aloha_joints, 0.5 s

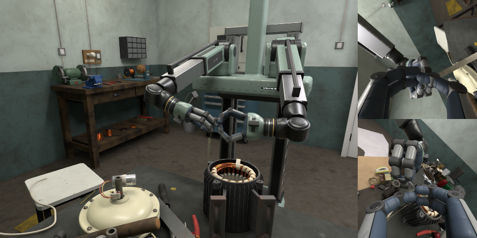R joints -2 76 236 65 -91 -56, 653 72 230, -14 91 -40, 71 37 60, 0, tips 0 -10 129, 12 4 130, -12 4 130. L joints 15 65 156 89 -90 -147, 614 65 234, 24 -97 -2, 51 14 -85, 0, tips 0 7 129, 12 -5 130, -12 -4 130. Torso joints 692. Camera 1307 350 455, -81 -52 -26, -53 85 -1
[0.255, 1.136, 0.156, 1.548, -1.573, -2.568, 0.00, 0.000, 0.007, 0.129, 0.012, -0.005, 0.130, -0.012, -0.004, 0.130, -0.032, 1.334, 0.236, 1.143, -1.585, -0.979, 0.00, 0.000, -0.010, 0.129, 0.012, 0.004, 0.130, -0.012, 0.004, 0.130, 0.692]

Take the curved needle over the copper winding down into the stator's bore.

[0.255, 1.136, 0.156, 1.548, -1.573, -2.568, 0.00, 0.000, 0.006, 0.128, 0.012, -0.003, 0.129, -0.012, -0.002, 0.129, -0.032, 1.334, 0.236, 1.144, -1.584, -0.980, 0.14, 0.000, -0.018, 0.129, 0.012, 0.016, 0.130, -0.012, 0.016, 0.130, 0.692]
